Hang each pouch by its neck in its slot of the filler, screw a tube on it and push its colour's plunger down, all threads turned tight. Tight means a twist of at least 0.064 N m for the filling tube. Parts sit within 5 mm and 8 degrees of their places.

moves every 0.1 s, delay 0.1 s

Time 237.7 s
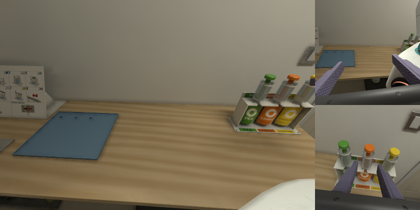C536 R645550350505557582600500494050e628570250 L432512216525534591595475483128e414560129 E471536

hold
hold
hold
hold
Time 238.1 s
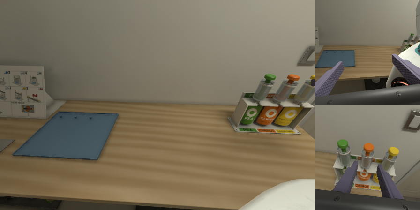C536 R645550350506557582600500493050e628570250 L432512216525534591595475483128e414560129 E471536

hold
hold
hold
hold
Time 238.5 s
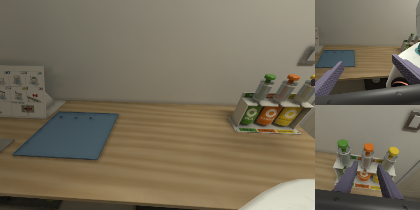C536 R645550350506557582600500493050e628570250 L432512216525534591595475483128e414560129 E471536

done
